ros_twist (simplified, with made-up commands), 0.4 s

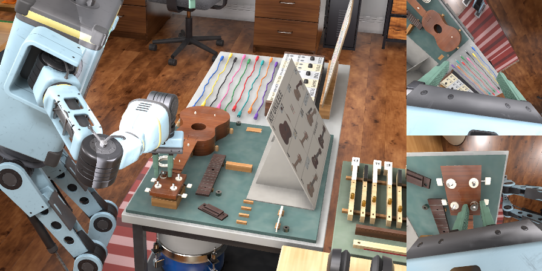R 336 -244 882, 0 0 -100, -100 0 0, 26. L 366 282 1210, 0 0 -100, -42 91 0, 110. Base. Camera 494 -1782 1878, -3 87 -49, 100 4 1

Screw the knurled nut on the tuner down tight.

right_twist: {linear: {x: 0.000, y: 0.000, z: 0.003}, angular: {x: -0.01, y: 0.00, z: 1.82}}
right_gripper: {position: 0.031}
left_twist: {linear: {x: 0.000, y: 0.000, z: 0.000}, angular: {x: 0.00, y: 0.00, z: 0.00}}
left_gripper: {position: 0.110}
cmd_vel: {linear: {x: 0.000, y: 0.000}, angular: {z: 0.000}}
